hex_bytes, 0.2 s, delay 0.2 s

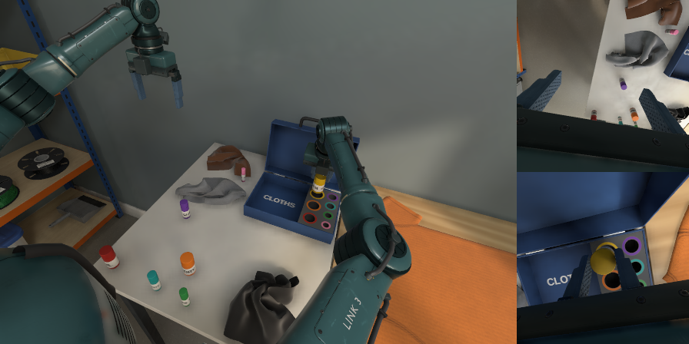R 213 487 575, 13 94 32, 93 0 -36, 33. L -252 295 647, 0 100 0, 94 0 -35, 110. Base. Camera 605, 3 64 77, 100 -5 0

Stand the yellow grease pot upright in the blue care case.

7F280F83980D802805BC4800800800800800800000800800800
